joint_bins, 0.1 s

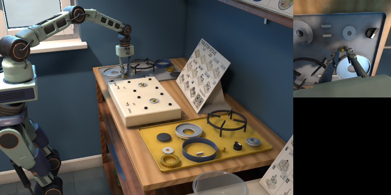R joints -33 70 -9 49 9 62 -79, 619 326 864, 0 0 -100, -97 -25 0, 27. Torso joints 414. Base. Camera 172 -1599 1667, 26 86 -44, 96 -29 -1

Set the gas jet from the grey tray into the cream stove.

128 128 128 129 128 127 128 50 128 128 128 128
